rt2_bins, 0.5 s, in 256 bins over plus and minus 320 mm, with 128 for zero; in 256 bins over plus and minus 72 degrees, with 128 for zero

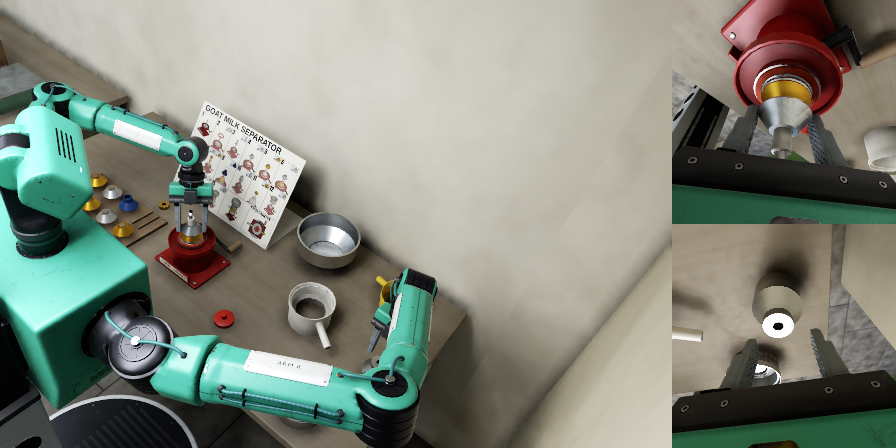R 529 -488 108, -27 -1 -96, 3 -100 0, 58. L 473 127 130, -30 -31 -90, 72 -70 0, 56. Base. Camera -201 -720 1171, 63 38 -67, 62 -77 15

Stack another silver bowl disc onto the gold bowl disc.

0 128 128 128 128 128 128 120 128 128 123 128 128 128 98 128 128 128
